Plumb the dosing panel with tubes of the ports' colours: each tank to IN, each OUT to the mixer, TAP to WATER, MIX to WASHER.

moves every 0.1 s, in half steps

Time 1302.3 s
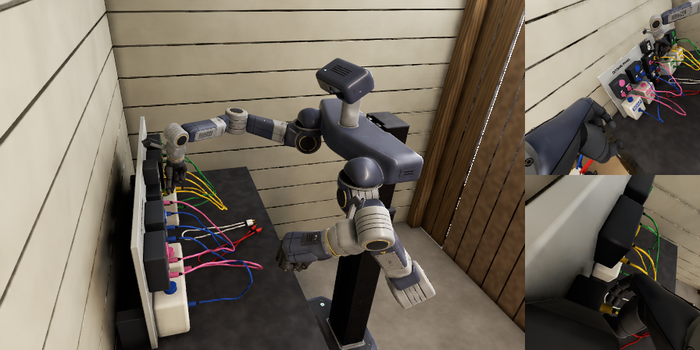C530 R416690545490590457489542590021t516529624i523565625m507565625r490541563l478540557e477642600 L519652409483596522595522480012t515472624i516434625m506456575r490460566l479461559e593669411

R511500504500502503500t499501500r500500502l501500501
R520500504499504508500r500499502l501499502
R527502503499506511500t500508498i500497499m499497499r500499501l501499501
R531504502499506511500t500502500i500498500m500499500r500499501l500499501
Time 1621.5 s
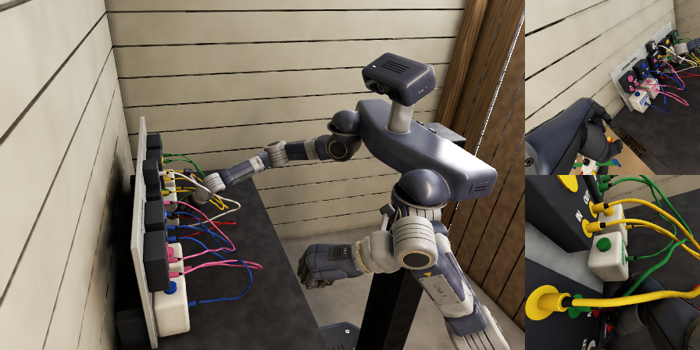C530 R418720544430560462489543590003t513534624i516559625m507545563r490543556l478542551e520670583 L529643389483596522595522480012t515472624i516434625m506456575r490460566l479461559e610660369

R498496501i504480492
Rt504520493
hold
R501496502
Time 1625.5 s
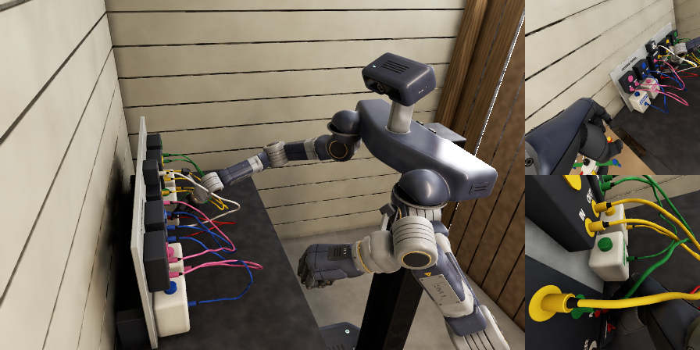C530 R417720544431562462490543590002t511535624i516559626m507545563r490543556l478542551e519669582 L529643389483596522595522479012t515472624i516434625m506456575r490460566l479461559e610660369

R495496497
R495496497
hold
R495496497
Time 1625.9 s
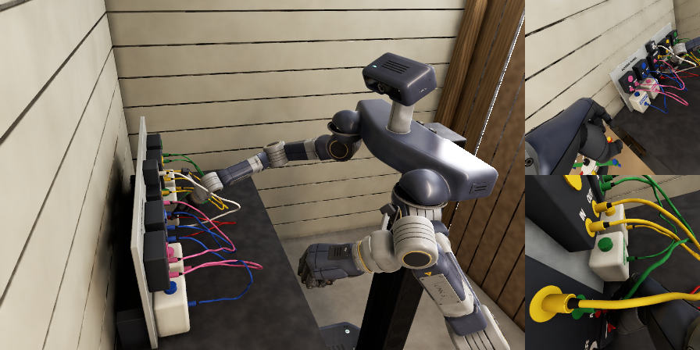C530 R417720544431562462490543590002t510536624i516559626m507545563r490543556l478542551e518669581 L529643389483596522595522479012t515472624i516434625m506456575r490460566l479461559e610660369

hold
hold
Rt508530487i506469485
R496494495
Ri506469484
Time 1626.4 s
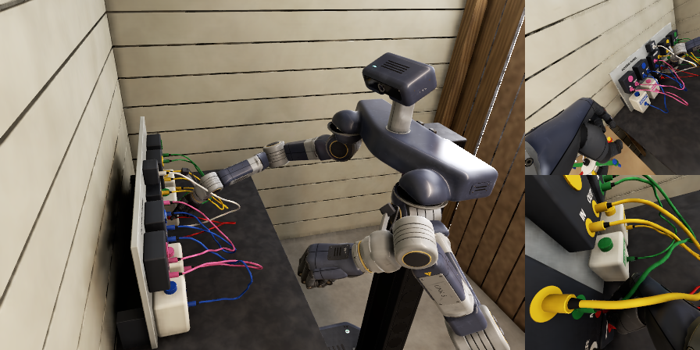C530 R417720544431562462490543590001t510536624i516559626m507545563r490543556l478542551e518669581 L529643389483596522595522479012t515472624i516434625m506456575r490460566l479461559e610660369

R495492494t508530486i506468484
hold
R493494492
Re493492495
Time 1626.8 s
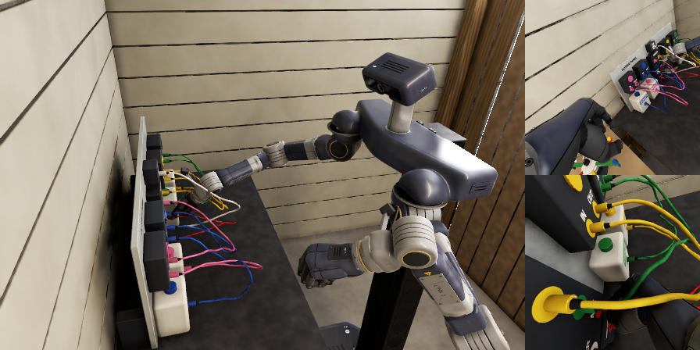C530 R416720544431562463490543590001t510537623i516560626m507545563r490543556l478542551e518669581 L529643389483596522595522479012t515472624i516434625m506456575r490460566l479461559e610660369

R493494492
hold
hold
Rt509528488i506468485
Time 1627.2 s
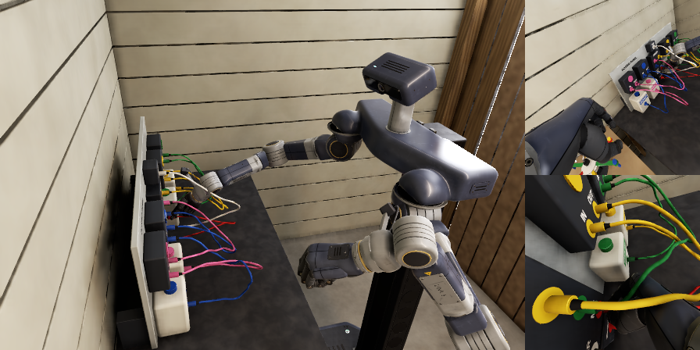C530 R416720544431562463490543590000t509537623i516560626m507545563r490543556l478542551e518668581 L529643389483596522595522479012t515472624i516434625m506456575r490460566l479461559e610660369

R496494493t508527489i505470486
Rt508526490i505471487
R498496494t508525490i505472487
R500496494t508524491i505472488
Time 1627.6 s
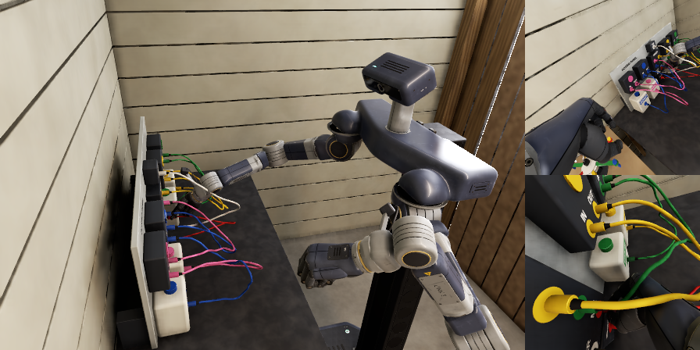C530 R416720544431562463490543590000t510537624i516560626m507545563r490543556l478542551e518668581 L529643389483596522595522479012t515472624i516434625m506456575r490460566l479461559e610660369

hold
Rt508524491
hold
Ri505473489
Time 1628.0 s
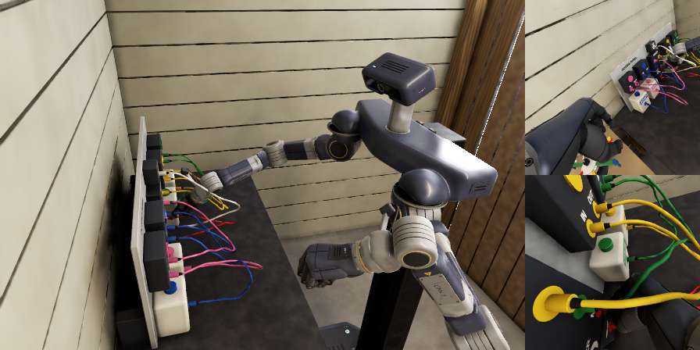C530 R416720544431562463490543590001t510537624i515560626m507545563r490543556l478542551e518669581 L529643389483596522595522480012t515472624i516434625m506456575r490460566l479461559e610660369

Rt507524491
hold
R498496494
R499496493
R499494493
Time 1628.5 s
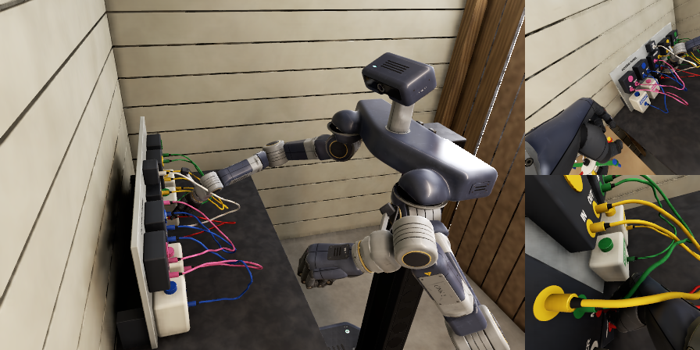C530 R416719544431562463490543590001t510537624i515561627m507545563r490543556l478542551e518669581 L529643389483596522595522479012t515472624i516434625m506456575r490460566l479461559e610660369

R499494493
hold
hold
Rt507521492i505474490
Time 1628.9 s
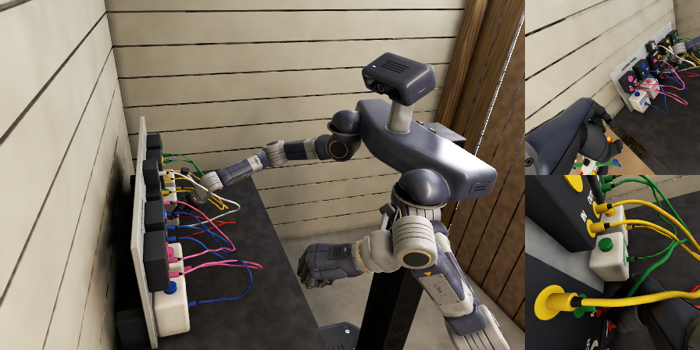C530 R417719544431562463490543590001t510537624i515561627m507545563r490543556l478542551e518669581 L529643389483596522595522479012t515472624i516434625m506456575r490460566l479461559e610660369

Rt506518494i504477492
R499496496t506516495i504479493
R497498497t505514496i503481494
R497498497t505513496
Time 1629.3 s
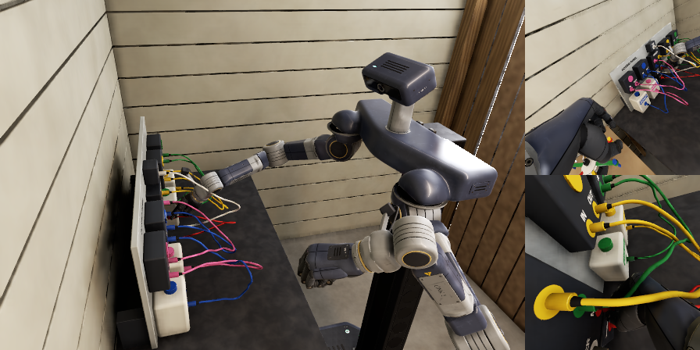C530 R417719544431562463490543590001t511537624i516561627m507545563r490543556l478542551e518669581 L529643389483596522595522479012t515472624i516434625m506456575r490460566l479461559e610660369

R499496498t505512496i502483494
Ri503483495
Ri503484495
Rt505512496
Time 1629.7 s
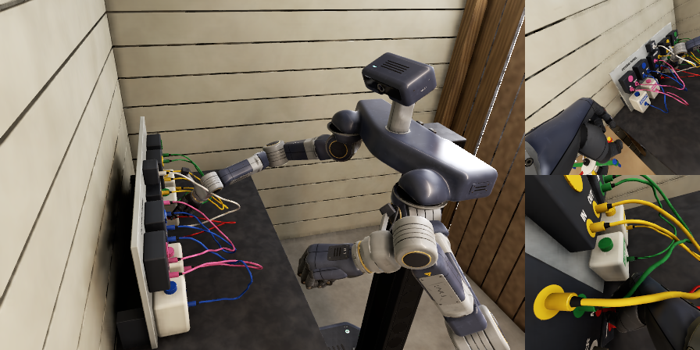C530 R417719544431562462490543590002t511536624i516561627m507545563r490543556l478542551e518669581 L529643389483596522595522480012t515472624i516434625m506456575r490460566l479461559e610660369

Rt504512497
Ri502485495
R497496497498502501500t504511497
R497496497496504501500
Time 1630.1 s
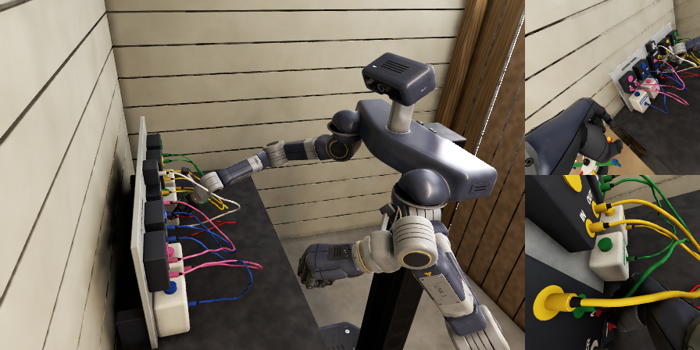C530 R417719544431562463490543590002t511536625i516561627m507545563r490543556l478542551e518669581 L529643389483596522595522479012t515472624i516434625m506456575r490460566l479461559e610660369

R499496498494506500500
R499496498494508500500
R499496498492508499500
R499496498492508499500
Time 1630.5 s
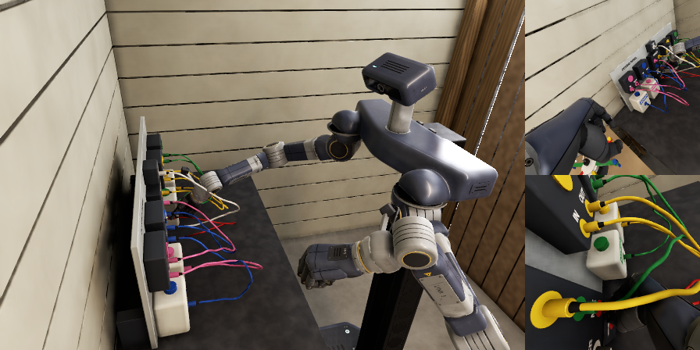C530 R417719543429561464496548588002t511536625i516560627m507545563r490543556l478542551e518669580 L529643389483596522595522480012t515472624i516434625m506456575r490460566l479461559e610660369

R497496500494510500500
R499496498494510500500
R499496498493506501500
R497496500494504500500e496494498
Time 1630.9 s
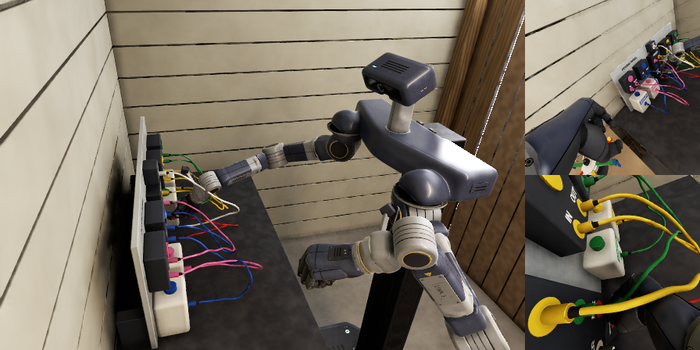C530 R417719543428560466502552586002t510536625i516560627m507545563r490543556l478542551e517670579 L529643388483596522595522480012t515472624i516434625m506456575r490460566l479461559e610660369

R498496501497504500500
R498496501498502501500
hold
hold
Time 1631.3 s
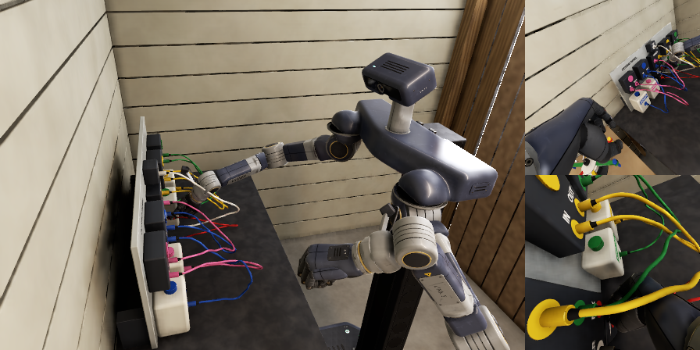C530 R417719543427560466503552585002t510536625i516560627m507545563r490543556l478542551e517669579 L529643388483596522595522480012t515472624i516434625m506456575r490460566l479461559e610660369

hold
hold
hold
R497496503
R495496504
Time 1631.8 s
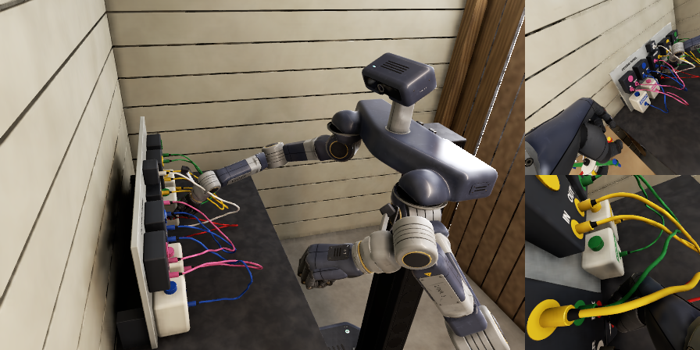C530 R417719543427560466503552585002t510536625i516560627m507545563r490543556l478542551e517669579 L529643388483596522595522480012t515472624i516434625m506456575r490460566l479461559e610660369

R497496505
R497496505
hold
R497496505
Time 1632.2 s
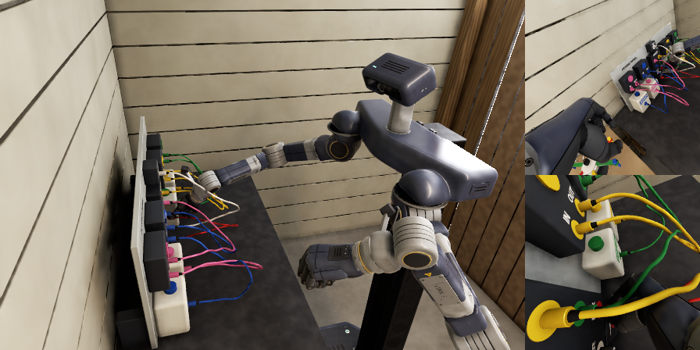C530 R417719543427560466503552585002t510536625i516560627m507545563r490543556l478542551e517669579 L529643388483596522595522480012t515472624i516434625m506456575r490460566l479461559e610660369

hold
hold
Rt507518494i503479493m500500501r500500501l501500501
Rt508527489i505471487
Rt509531487i506468485
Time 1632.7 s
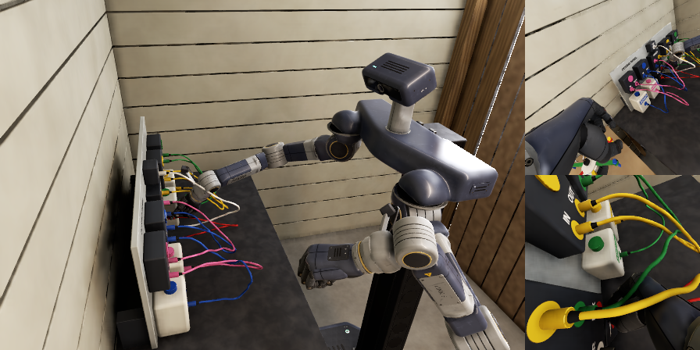C530 R417719544427560466503552585001t510536624i516559627m507545563r490543557l478542552e517669579 L529643388483596522595522480012t515472624i516434625m506456575r490460566l479461559e610660369

hold
R497496503t509530487r499500499l500500499
R494496502m500500499
R493496501
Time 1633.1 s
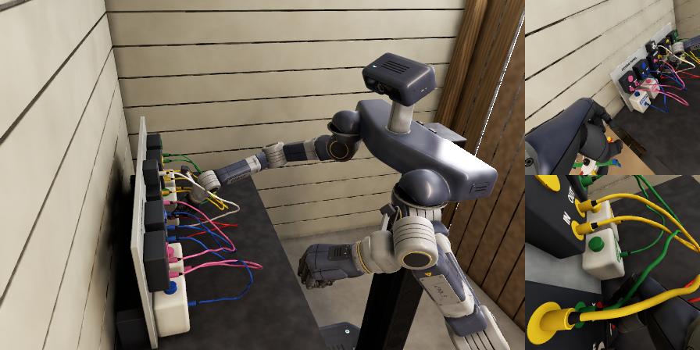C530 R416719544427560466503552585000t508537624i516559626m507545563r490543556l478542551e517669579 L529643389483596522595522479012t515472624i516434625m506456575r490460566l479461559e610660369

R493496501
hold
hold
R493496498
